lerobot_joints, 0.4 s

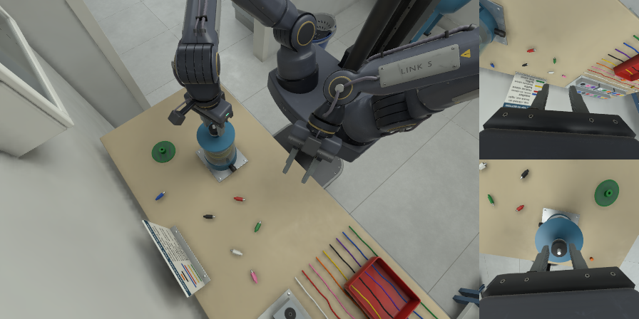R joints 7 42 51 83 -47 86 -145, 483 -76 208, 0 0 -100, 27 -96 0, 40. L joints -28 5 5 131 -69 52 97, 401 165 207, 60 23 -77, -36 93 0, 41. Torso joints 515. Base. Camera 619 238 746, -22 -33 -92, -79 62 -3
{"right_j1.pos": 7.3, "right_j2.pos": 41.7, "right_j3.pos": 51.1, "right_j4.pos": 83.4, "right_j5.pos": -46.6, "right_j6.pos": 86.3, "right_j7.pos": -145.1, "right_grip.pos": 36, "left_j1.pos": -28.0, "left_j2.pos": 4.8, "left_j3.pos": 5.4, "left_j4.pos": 131.0, "left_j5.pos": -69.4, "left_j6.pos": 51.7, "left_j7.pos": 97.4, "left_grip.pos": 37, "t1.pos": 515.1, "forward.pos": 0.0, "left.pos": 0.0, "turn_left.pos": 0.0}

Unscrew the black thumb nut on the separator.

{"right_j1.pos": 3.6, "right_j2.pos": 38.8, "right_j3.pos": 43.8, "right_j4.pos": 83.8, "right_j5.pos": -42.2, "right_j6.pos": 83.0, "right_j7.pos": -113.0, "right_grip.pos": 36, "left_j1.pos": -28.0, "left_j2.pos": 4.8, "left_j3.pos": 5.4, "left_j4.pos": 130.9, "left_j5.pos": -69.3, "left_j6.pos": 51.7, "left_j7.pos": 97.4, "left_grip.pos": 37, "t1.pos": 515.1, "forward.pos": 0.1, "left.pos": 0.0, "turn_left.pos": 0.0}
